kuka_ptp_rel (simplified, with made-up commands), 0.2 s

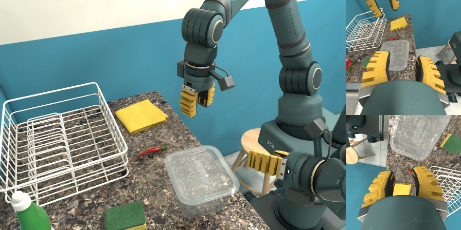R joints -16 20 4 95 -21 73 96, 515 -106 248, 0 -1 -100, 93 37 0, 37. L joints -1 12 -8 122 56 61 29, 459 93 221, 10 -90 -42, -93 6 -36, 51. Torso joints 98. Camera 797 351 620, -34 -72 -60, -90 43 0

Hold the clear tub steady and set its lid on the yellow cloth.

R: PTP_REL {A1 -2.70, A2 3.51, A3 -1.07, A4 -0.69, A5 0.46, A6 -2.56, A7 10.75}
R: GRIP(36.5)
L: PTP_REL {A1 3.54, A2 2.50, A3 -0.16, A4 5.64, A5 12.68, A6 -0.38, A7 -7.30}
L: GRIP(50.0)
